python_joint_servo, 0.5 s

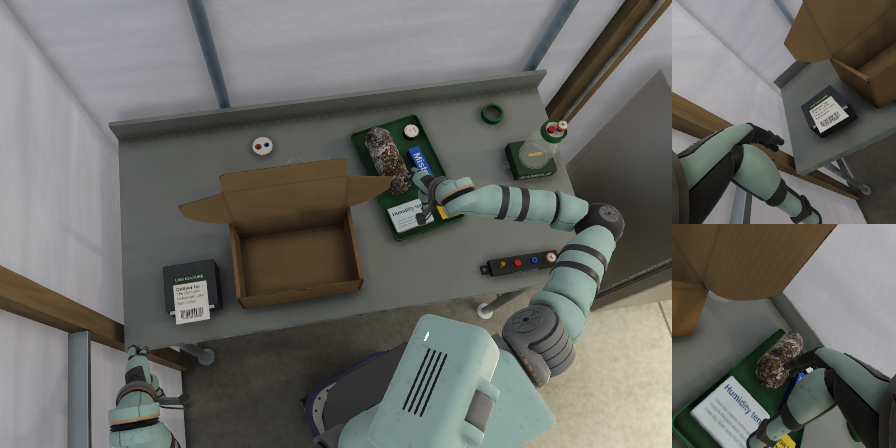R joints 42 76 -41 124 71 -85 91, 470 -283 111, -2 2 -100, 100 -10 -2, 81, tips 13 -9 104, 18 88 105, 3 88 105. L joints 16 37 39 134 156 164 112, 359 413 200, 0 0 -100, -100 0 0, 81, tips 13 10 103, 18 -89 104, 3 -89 105. Torso joints 252. Base. Camera 135 170 1283, 29 -19 -94, -47 -88 4
right.servo_j([0.739, 1.322, -0.723, 2.171, 1.241, -1.482, 1.587])
right.gripper.move(0.081)
right.move_thumb(0.013, -0.009, 0.104)
right.move_index(0.018, 0.088, 0.105)
right.move_middle(0.003, 0.088, 0.105)
left.servo_j([0.280, 0.652, 0.687, 2.344, 2.730, 2.864, 1.956])
left.gripper.move(0.081)
left.move_thumb(0.013, 0.010, 0.103)
left.move_index(0.018, -0.089, 0.104)
left.move_middle(0.003, -0.089, 0.105)
torso.move(0.252)
base.move(0.000, 0.000, 0.000)

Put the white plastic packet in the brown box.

right.servo_j([0.677, 1.266, -0.770, 2.206, 1.093, -1.520, 1.694])
right.gripper.move(0.073)
right.move_thumb(0.013, -0.003, 0.104)
right.move_index(0.018, 0.082, 0.105)
right.move_middle(0.003, 0.083, 0.105)
